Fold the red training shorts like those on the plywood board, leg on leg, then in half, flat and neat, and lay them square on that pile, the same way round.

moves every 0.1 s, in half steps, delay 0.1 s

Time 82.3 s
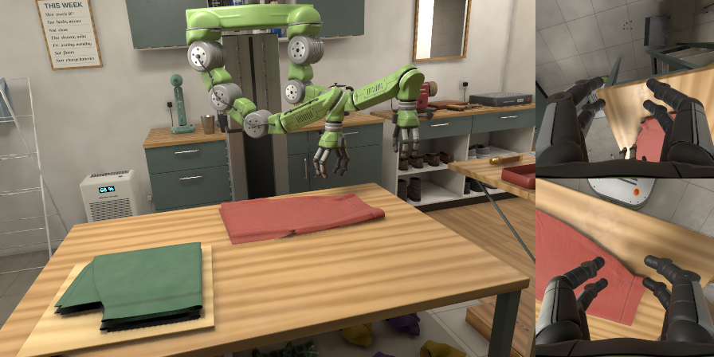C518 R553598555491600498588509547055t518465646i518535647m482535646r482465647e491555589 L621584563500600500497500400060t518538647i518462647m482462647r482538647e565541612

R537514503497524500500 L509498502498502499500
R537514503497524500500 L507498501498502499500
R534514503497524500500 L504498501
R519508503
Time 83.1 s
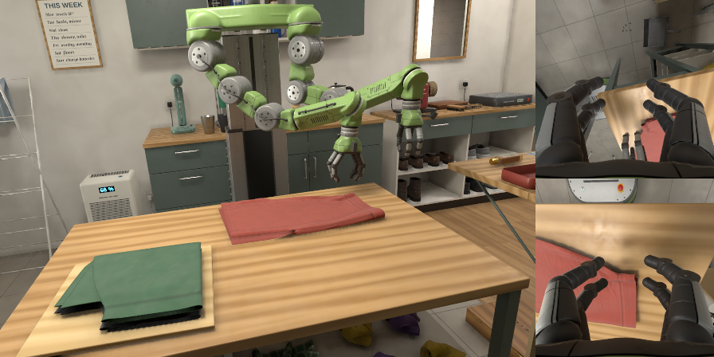C518 R565603556489599498596511525055t518465646i518535647m482535646r482465647e500549588 L624584563500600500495500400060t518538647i518462647m482462647r482538647e566541611

hold
B503500500
B512501500
B525502500
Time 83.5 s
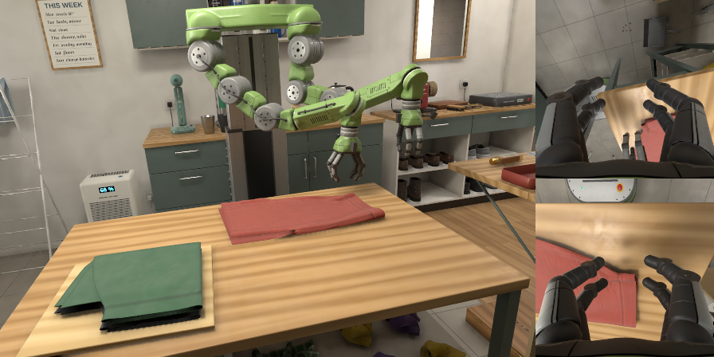C518 R565603556490599498596510525055t518465646i518535647m482535646r482465647e500549587 L624584563500600500495500400060t518538647i518462647m482462647r482538647e566541611

B537503500
B544503500
B546503500
B543503500
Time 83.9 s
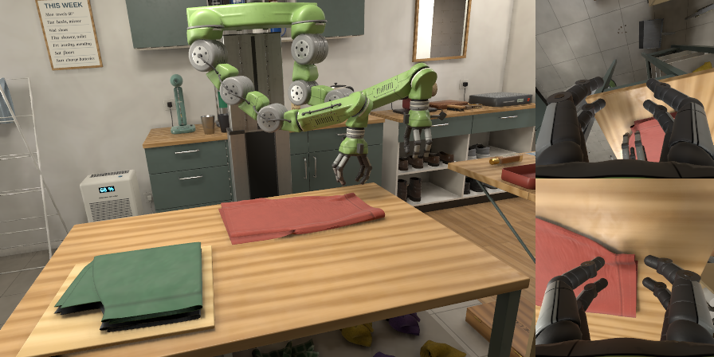C518 R569602543490599497596510525055t518465646i518535647m482535646r482465647e504549574 L628584550500600499495499400060t518538647i518462647m482462647r482538647e570541597

B536503500
B525502500
B511500500
hold
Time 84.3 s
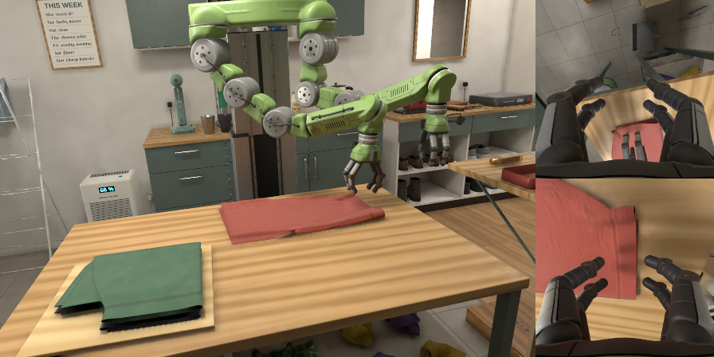C518 R573603526490599498596510525055t518465646i518535647m482535646r482465647e509549559 L633584533500600500495500400060t518538647i518462647m482462647r482538647e575541582

hold
hold
hold
hold
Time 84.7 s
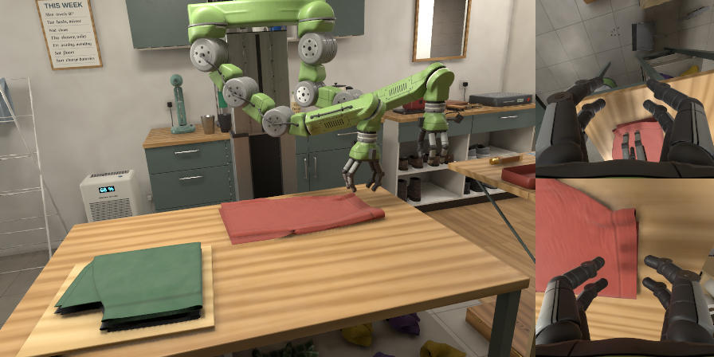C518 R573602528490599497596510525055t518465646i518535647m482535646r482465647e509549559 L632583535500600499495499400060t518538647i518462647m482462647r482538647e574541582

hold
hold
hold
hold
